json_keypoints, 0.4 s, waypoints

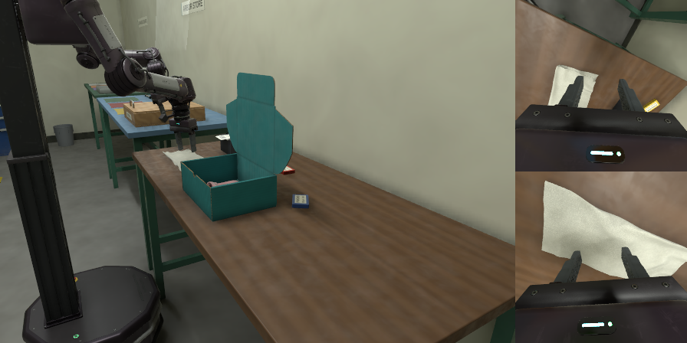R 430 -40 70, 9 -1 -100, -46 89 -5, 64. L 444 216 162, 24 0 -97, 91 35 22, 55. Base. Camera 22 -1385 446, 45 83 -33, 88 -48 0
{"right": {"points": [419.2, -39.2, 189.4, 449.7, -77.2, 71.9, 410.8, -2.5, 67.9]}, "left": {"points": [416.0, 216.5, 278.2, 478.7, 229.4, 170.0, 410.1, 203.3, 153.3]}, "base": [0.0, 0.0, 0.000]}

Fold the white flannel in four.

{"right": {"points": [434.2, 2.2, 155.4, 438.4, -39.8, 35.5, 433.6, 44.3, 35.4]}, "left": {"points": [416.1, 215.5, 278.2, 478.8, 228.6, 170.0, 410.3, 202.4, 153.3]}, "base": [0.1, 0.0, 0.000]}
